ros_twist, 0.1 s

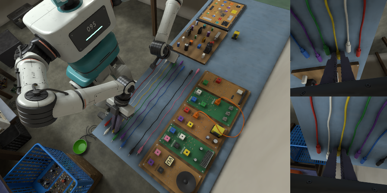R 384 -251 17, -1 -57 -82, 100 -2 0, 10. L 395 271 17, 1 57 -82, -100 2 0, 10. Base. Camera 681 -287 745, -34 32 -89, 81 58 -10

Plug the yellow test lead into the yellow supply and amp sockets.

right_twist: {linear: {x: 0.002, y: 0.003, z: 0.020}, angular: {x: 0.00, y: 0.00, z: 0.00}}
right_gripper: {position: 0.000}
left_twist: {linear: {x: 0.007, y: 0.004, z: 0.020}, angular: {x: 0.00, y: 0.00, z: 0.00}}
left_gripper: {position: 0.000}
cmd_vel: {linear: {x: 0.000, y: 0.000}, angular: {z: 0.00}}
